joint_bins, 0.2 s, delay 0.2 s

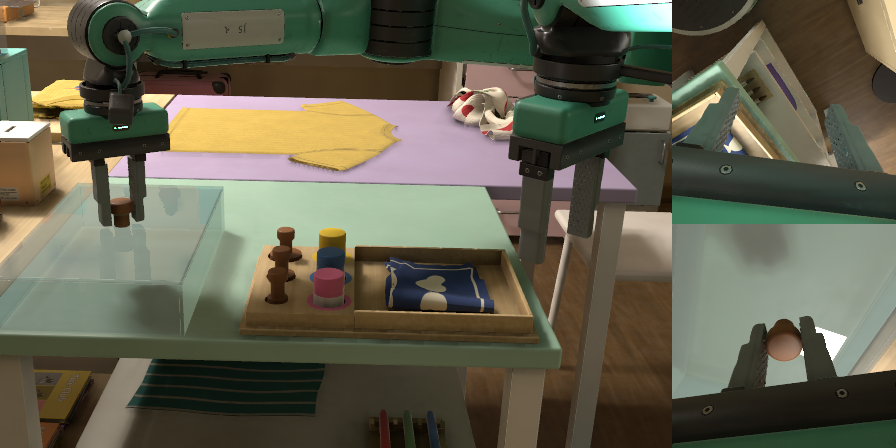R joints 93 13 -92 42 -87 91 -86, 802 -163 78, 0 -1 -100, 91 42 0, 27. L joints 119 40 -101 132 112 -82 41, 388 129 160, 0 0 -100, 73 68 0, 74. Torso joints 464. Base. Camera 640 801 424, -9 -93 -35, -100 8 2

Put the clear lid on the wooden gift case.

137 128 131 127 131 137 127 0 128 128 128 128 128 128 128 171 128 128 128 128
